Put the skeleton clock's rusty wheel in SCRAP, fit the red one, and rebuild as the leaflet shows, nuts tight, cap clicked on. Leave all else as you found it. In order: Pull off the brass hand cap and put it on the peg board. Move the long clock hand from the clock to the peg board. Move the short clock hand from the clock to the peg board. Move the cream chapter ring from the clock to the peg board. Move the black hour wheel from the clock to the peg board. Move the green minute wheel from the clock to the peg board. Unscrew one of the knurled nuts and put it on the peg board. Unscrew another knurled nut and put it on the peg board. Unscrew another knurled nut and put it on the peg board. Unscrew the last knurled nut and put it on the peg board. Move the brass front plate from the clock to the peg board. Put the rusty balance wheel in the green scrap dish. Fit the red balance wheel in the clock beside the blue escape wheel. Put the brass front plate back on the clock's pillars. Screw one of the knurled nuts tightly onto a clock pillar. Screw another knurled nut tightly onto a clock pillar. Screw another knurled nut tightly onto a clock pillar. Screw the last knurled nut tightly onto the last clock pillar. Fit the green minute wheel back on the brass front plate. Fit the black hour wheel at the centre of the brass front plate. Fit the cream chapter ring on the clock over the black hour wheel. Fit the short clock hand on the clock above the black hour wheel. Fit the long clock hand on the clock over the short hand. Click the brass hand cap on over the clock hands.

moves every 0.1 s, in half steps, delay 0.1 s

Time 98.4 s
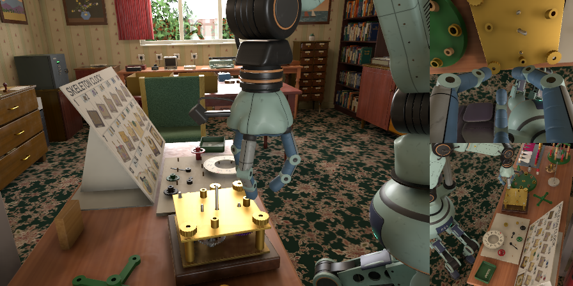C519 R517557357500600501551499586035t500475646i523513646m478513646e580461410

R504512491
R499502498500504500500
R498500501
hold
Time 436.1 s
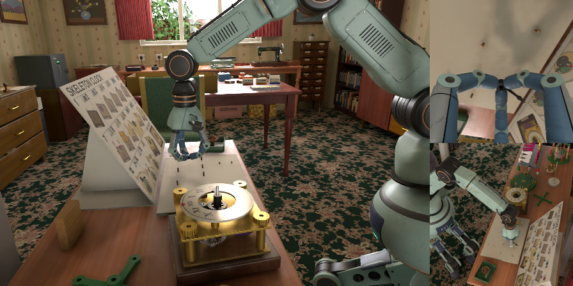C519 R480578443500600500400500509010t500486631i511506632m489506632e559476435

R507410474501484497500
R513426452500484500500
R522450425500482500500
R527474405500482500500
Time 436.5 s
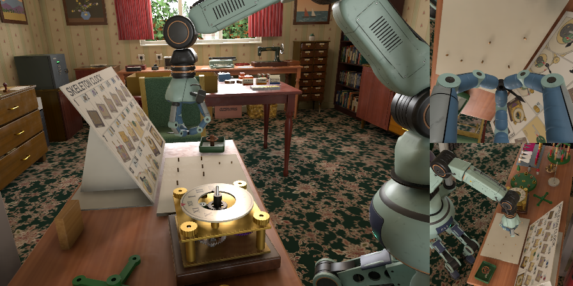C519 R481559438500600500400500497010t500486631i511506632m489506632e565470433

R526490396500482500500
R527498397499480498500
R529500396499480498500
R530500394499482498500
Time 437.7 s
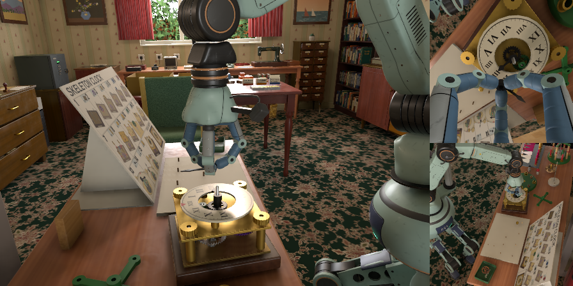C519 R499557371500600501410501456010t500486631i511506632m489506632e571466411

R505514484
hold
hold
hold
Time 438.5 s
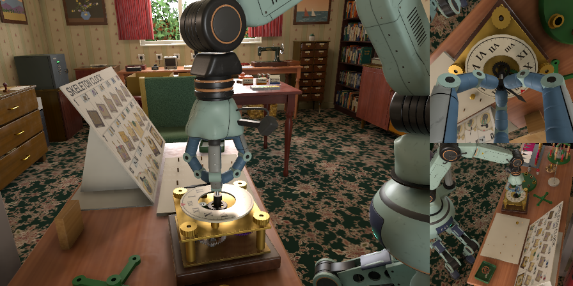C519 R500560366501600500412500453010t500486631i512506632m489506632e570467409

R500510500
R500510500501500502500
R500510500
R500510500
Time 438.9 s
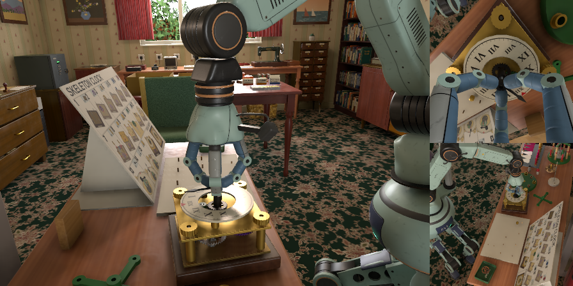C519 R500562366500600500412500453010t500486631i512506632m489506632e570468409

R500510500
R500510500
R500510500
R500510500
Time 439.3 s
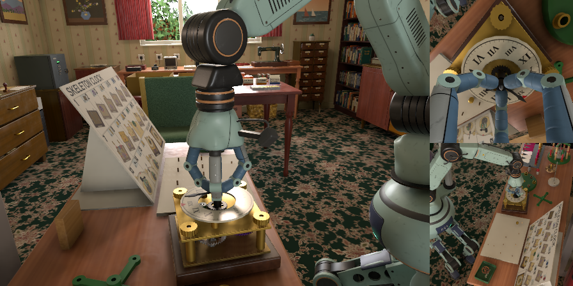C519 R500565366500600500412500453010t500486631i512506632m489506632e569468408

hold
hold
Ri496498498m503497498
Rt500501499i498499499m501499499
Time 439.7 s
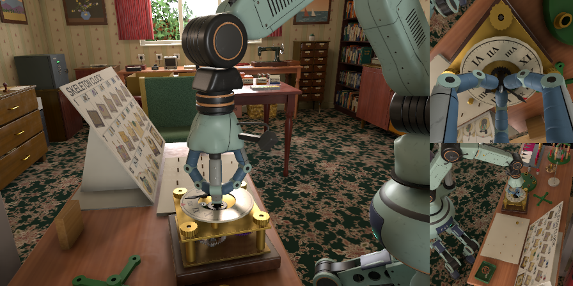C519 R500565366500600500412500453010t500487631i512506632m489507631e569468408

Rt500499500i501500500m500501500
Rt500497500i502501500m498502500
Rt500496500i504502500m496502500
Rt500494500i506504500m494503500
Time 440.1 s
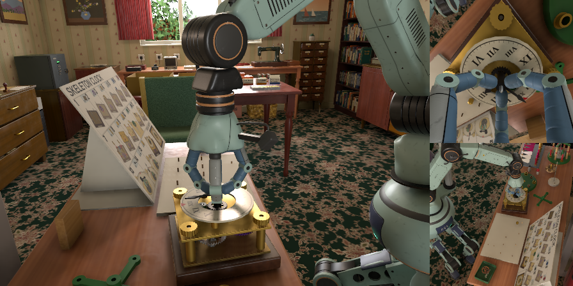C519 R500565366500600500412500453014t500484631i513507632m488508631e569468408

Rt500496501m495502501
Ri503502501
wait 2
R500498500
R500484500
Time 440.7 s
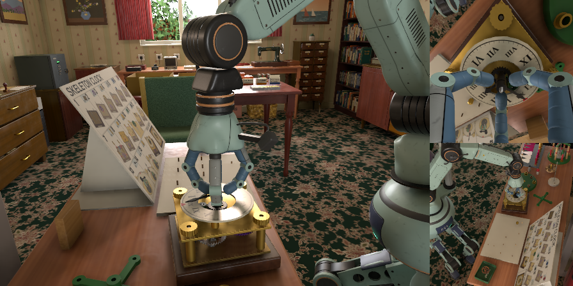C519 R500566366500600500412500453025t500479632i518510633m482510632e569468408

R499466503
R490460523
R477464551500502500500
R466476577500504500500
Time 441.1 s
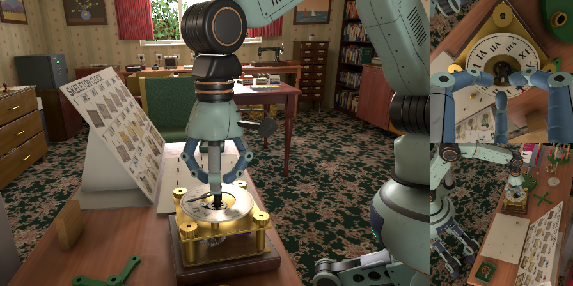C519 R500560368500600500412500453025t500479632i518510633m482510632e571467410

R460490591500504500500
R456500600500504500500
R456504600500504500500
R460524591500506500500
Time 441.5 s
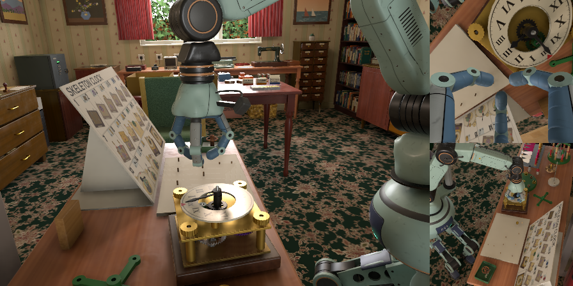C519 R491557386500600500410500456025t500479632i518510633m482510632e569467416

R466548577
R476572553503504501500
R488584529503506501500
R495578512
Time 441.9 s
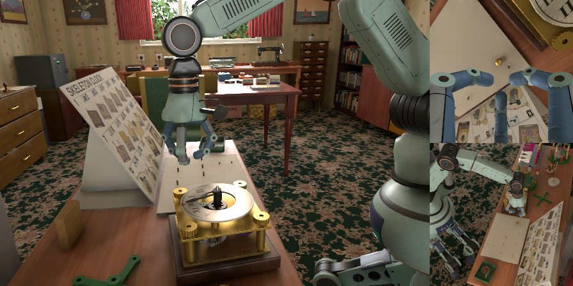C519 R484566403500600500409500459025t500479632i518510633m482510632e564471421

R499564503500502500500
R499538498
hold
R502502499
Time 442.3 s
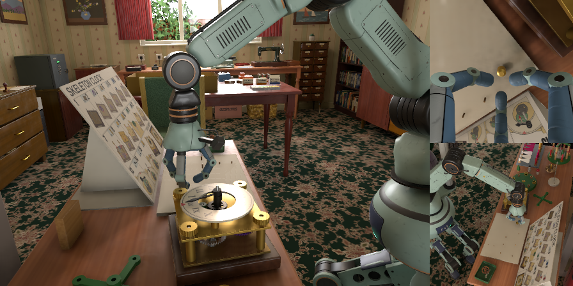C519 R483580405501600500408500461025t500479632i518510633m482510632e559475421

hold
hold
R500514500
R502536499
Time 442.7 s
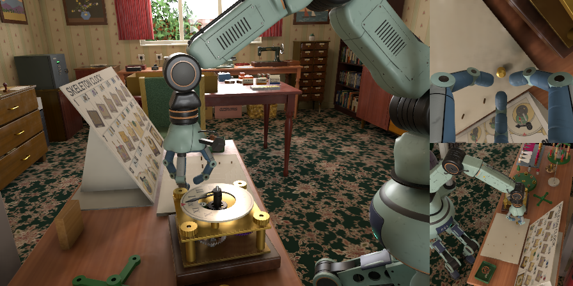C519 R484580405500600500408500461025t500479632i518510633m482510632e559475421

R502544499
R500536500
R500522500
hold
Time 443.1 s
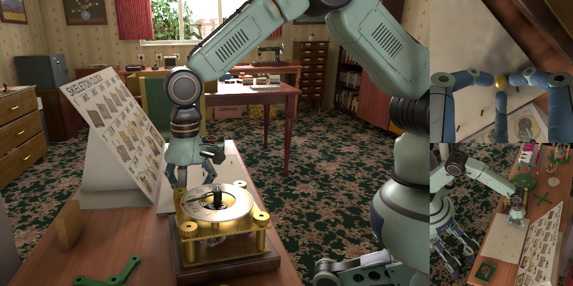C519 R484588404500600500408500461025t500479632i518510633m482510632e556478420

hold
Rt500503500i498499500m502499500
Rt500506500i495498500m504498500
hold
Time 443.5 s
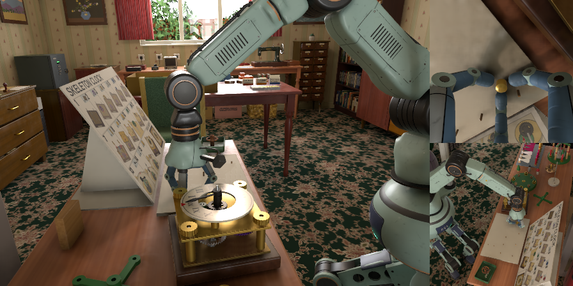C519 R484589404500600500408500461023t500481633i517510633m483509632e556479420

Rt500504500i495498500m504498500
Rt500504500i495497500m504498500
Rt500504500m504498500
Rt500503497i494496495m506497496
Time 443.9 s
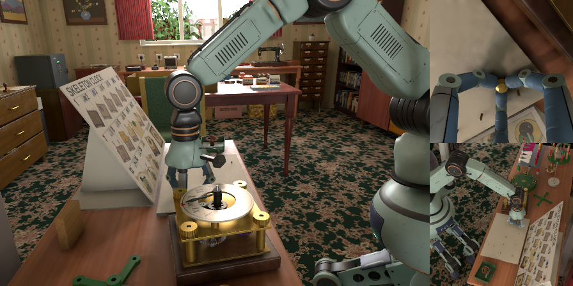C519 R484589404500600500408500461013t500486633i512507633m487507633e556479420

Rt500510491i485491486m515491487
Rt500516486i477487477m522487478
Rt500516487m522487478
Rm522487479
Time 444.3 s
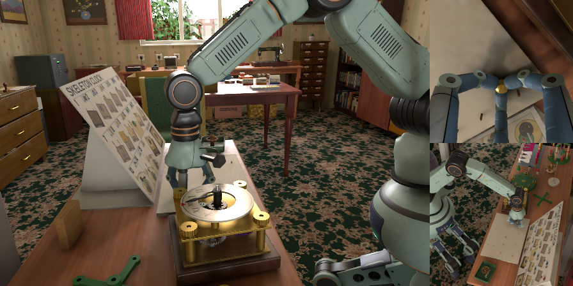C519 R484589404500600500408500461010t500488631i511506632m488507631e556479420

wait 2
R500482500
R500464500
R500450500
R500442500
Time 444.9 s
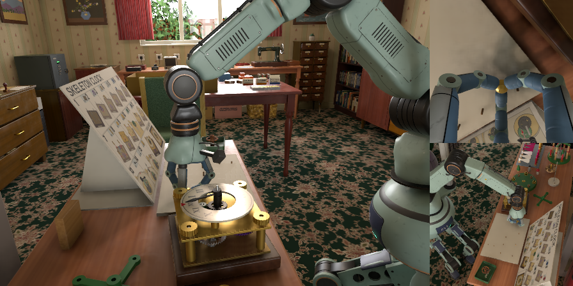C519 R484585404500600500408500461010t500488631i511507632m488507631e557477421

R502424499
R503414496
R509412482
R515420465
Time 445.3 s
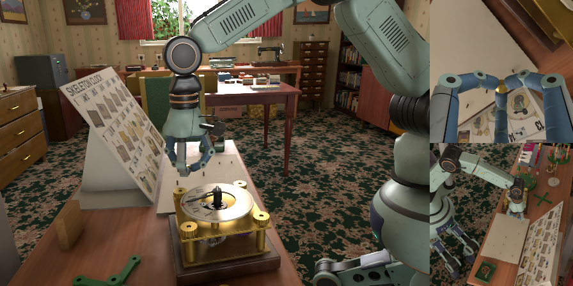C519 R484569404500600500408500461010t500488631i511507632m488507631e563472421

R525440440
R534466419
R541486406500500500500
R543496402
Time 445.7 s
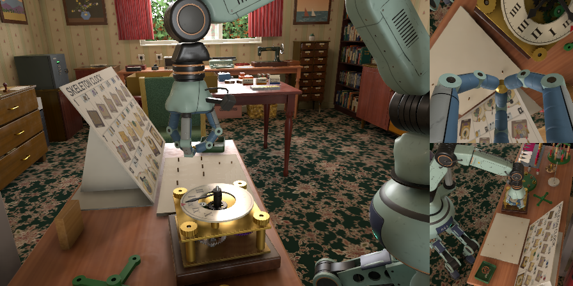C519 R489556392500600500408500461010t500488631i511507632m488507631e569467418

R542502403
R538508410
R528516433
R517522459
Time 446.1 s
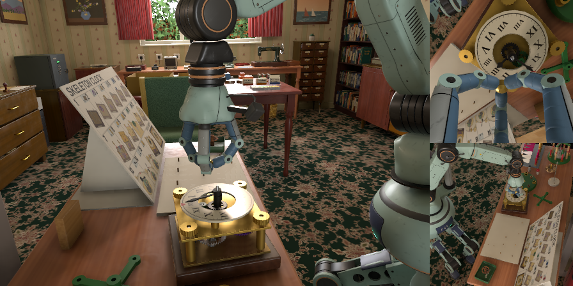C519 R498557371499600501408500461010t500488631i511507632m488507631e571466411

R509516482
hold
hold
hold
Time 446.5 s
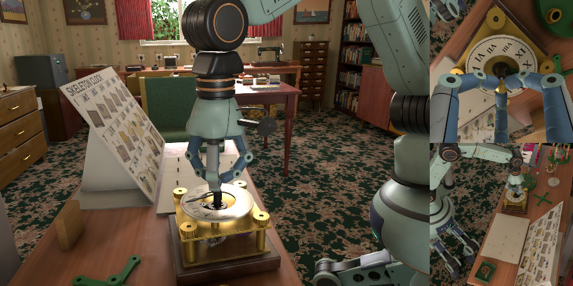C519 R501560366500600500408500461010t500488631i511507632m488507631e571467409

hold
R498502501
R500506500
R500508500
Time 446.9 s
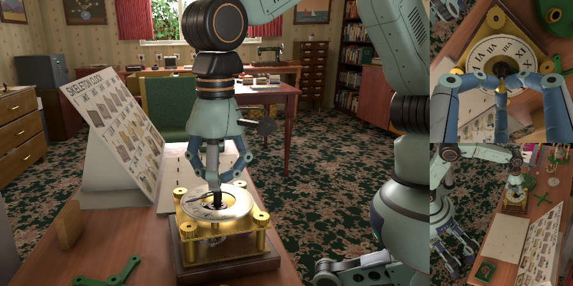C519 R500560366500600500408500461010t500488631i511507632m488507631e571467409

R500510500
R500512500
R500510500
R500506500
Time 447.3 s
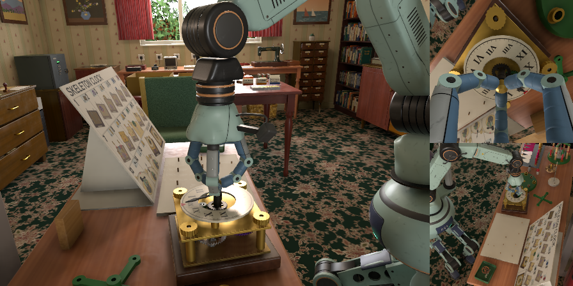C519 R501562366500600500408500461010t500488631i512506632m488507631e570468409

hold
hold
R498506501
R498508501
R500512500t500516488i477489479m522487478
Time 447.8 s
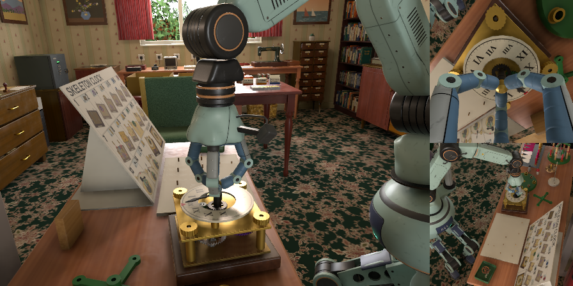C519 R501562366500600500408500461010t500488631i512506631m488507631e570468409

R500514500
R500516500
R498518501
hold
R500518500i477487479m522487480
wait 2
R500522500
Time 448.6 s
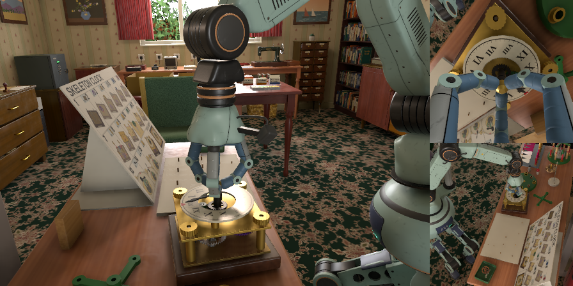C519 R501563366499600500408499461010t500488631i512507631m488507631e570468409

R500524500
R500526500
R500528500
R500530500
R500532500
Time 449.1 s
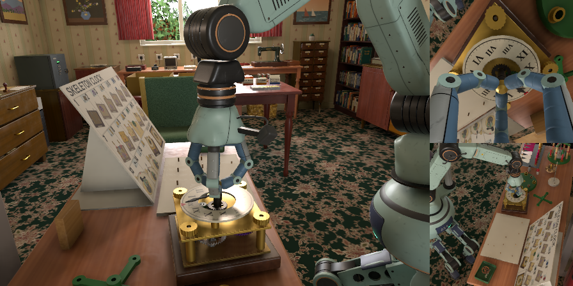C519 R500563366499600499408499461010t500488630i512506631m488507630e570468409

hold
R500528500
R500522500
R500514500
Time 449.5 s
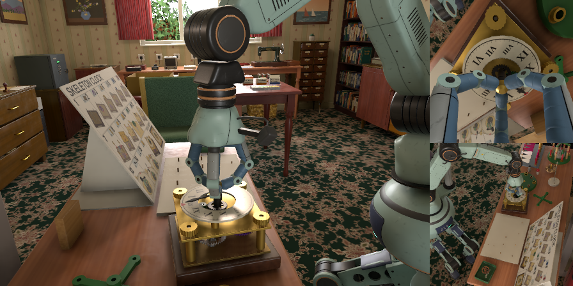C519 R501563366499600499408499461011t500487630i512506631m488507630e570468409

R500508500
R500502500
R500498500
R500496500
hold
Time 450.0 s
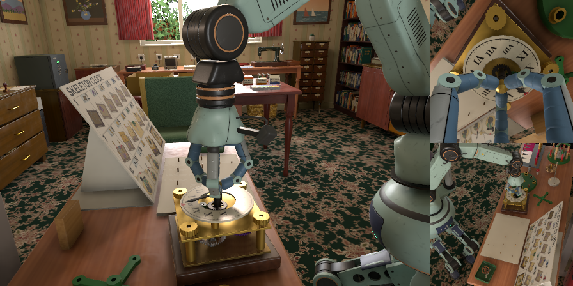C519 R501563366500600500408500461010t500488631i512506632m488507631e570468409

R500496500
hold
hold
R500500500
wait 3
Rt500510493i485492488m515491489
R500496500t500502499i497498499m503498499
Rt500498500i501501500m499501500
R500496500t500496500i503502500m497502500
Rt500492499i506504499m493504499
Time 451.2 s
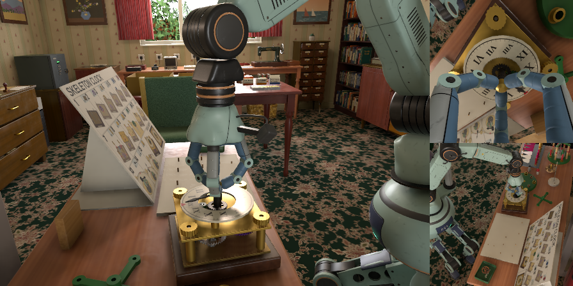C519 R501562366500600500408500461012t500486632i513506633m488507632e570468409

Rt500492500i507505499m492504500
Rm495503501
Ri502502501
Rt500499501
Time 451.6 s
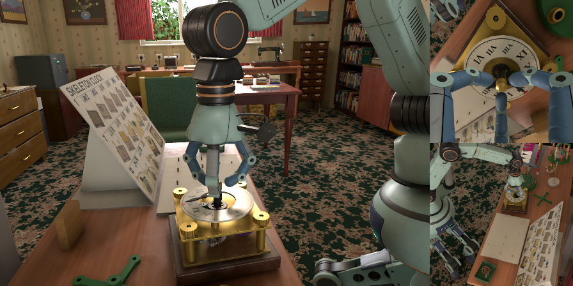C519 R501562366500600500408500461029t500478632i519511632m480511632e570467409

hold
R500494500
R500478500
R503460501
R505444502
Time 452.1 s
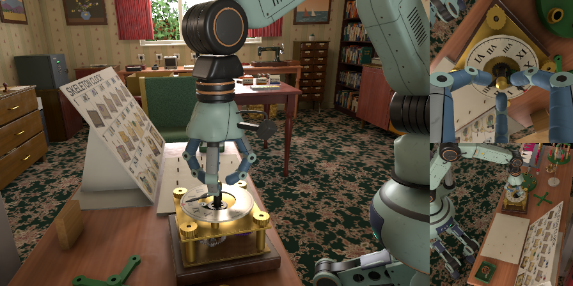C519 R501560366500600500408500461030t500477633i520512633m480512633e571467409

R508436503
R512428501
R515424503
R519424506
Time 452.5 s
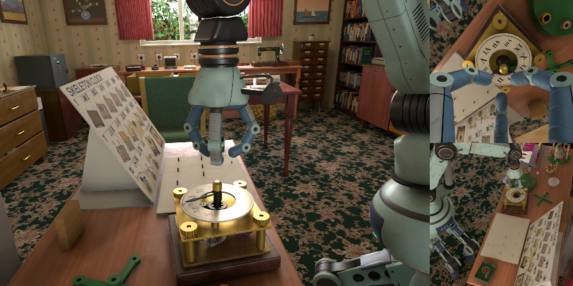C519 R502546366499600500408499461030t500477633i520512633m480512633e575464411

R521430505
R517444502
R510464502
R504482503
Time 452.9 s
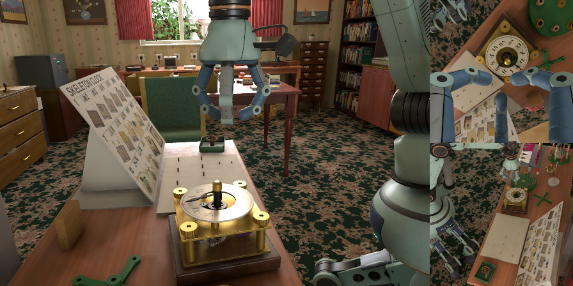C519 R506531367499600500408499461030t500477633i520512633m480512633e580460413

hold
R500502500
hold
hold
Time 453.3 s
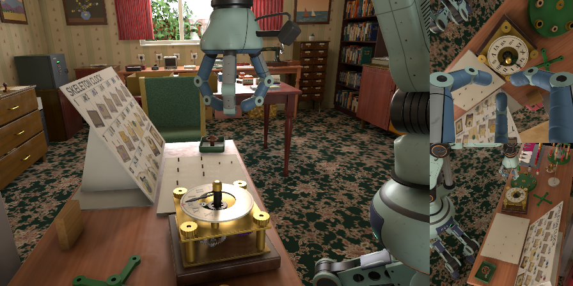C519 R507529367500600500408500461030t500477633i520512633m480512633e581460414

hold
hold
hold
hold
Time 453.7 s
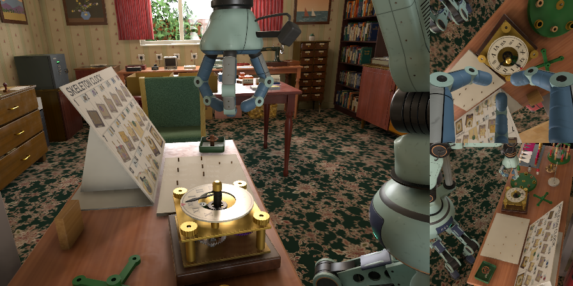C519 R507529367500600500408500461030t500477633i520512633m480512633e581460414

hold
hold
hold
hold
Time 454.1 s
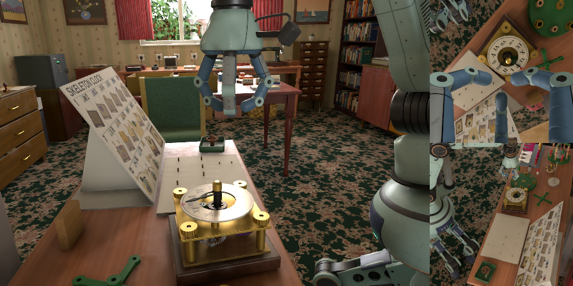C519 R507529367500600500408500461030t500477633i520512633m480512633e581460414

done
